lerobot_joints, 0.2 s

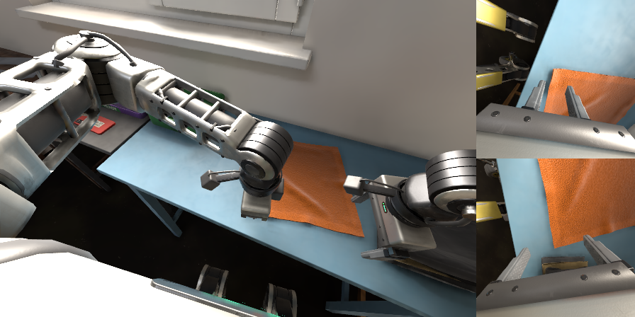R joints 98 62 -116 139 -108 73 -15, 303 -207 843, 10 1 -100, 99 9 10, 104. L joints 86 19 -101 125 74 -84 22, 296 26 841, 10 1 -99, 99 8 10, 40. Torso joints 365. Base. Head 14 52. Camera 113 18 1232, 60 15 -78, 25 -97 0
{"right_j1.pos": 98.0, "right_j2.pos": 61.7, "right_j3.pos": -116.4, "right_j4.pos": 139.0, "right_j5.pos": -108.0, "right_j6.pos": 72.8, "right_j7.pos": -15.3, "right_grip.pos": 95, "left_j1.pos": 85.9, "left_j2.pos": 19.2, "left_j3.pos": -101.4, "left_j4.pos": 124.5, "left_j5.pos": 74.0, "left_j6.pos": -84.0, "left_j7.pos": 21.8, "left_grip.pos": 37, "t1.pos": 365.1, "forward.pos": 0.0, "left.pos": 0.0, "turn_left.pos": 0.0, "pan.pos": 14.2, "tilt.pos": 51.5}

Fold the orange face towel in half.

{"right_j1.pos": 97.9, "right_j2.pos": 61.8, "right_j3.pos": -116.4, "right_j4.pos": 139.0, "right_j5.pos": -108.0, "right_j6.pos": 72.8, "right_j7.pos": -15.3, "right_grip.pos": 95, "left_j1.pos": 85.8, "left_j2.pos": 19.3, "left_j3.pos": -101.4, "left_j4.pos": 124.6, "left_j5.pos": 74.1, "left_j6.pos": -83.9, "left_j7.pos": 21.8, "left_grip.pos": 37, "t1.pos": 365.1, "forward.pos": 0.0, "left.pos": -0.1, "turn_left.pos": 0.0, "pan.pos": 14.1, "tilt.pos": 51.5}
